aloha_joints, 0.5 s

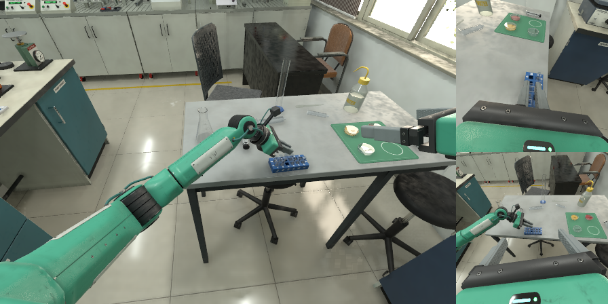R joints 54 59 -16 144 -111 90 37, 474 -246 375, 77 32 -54, 43 -90 8, 110. L joints 51 6 -48 72 -111 57 -35, 709 -131 79, 23 -79 -57, -96 -28 0, 12. Torso joints 623. Base. Camera 137 9 597, 71 9 -70, 13 -99 0
[0.886, 0.101, -0.833, 1.258, -1.940, 0.998, -0.618, 0.11, 0.935, 1.036, -0.276, 2.516, -1.935, 1.566, 0.646, 1.00, 0.623, 0.000, 0.000, 0.000]

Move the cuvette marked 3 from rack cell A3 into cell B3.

[0.885, 0.100, -0.833, 1.250, -1.939, 0.993, -0.626, 0.07, 0.935, 1.036, -0.276, 2.516, -1.935, 1.566, 0.646, 1.00, 0.623, 0.000, 0.000, 0.000]
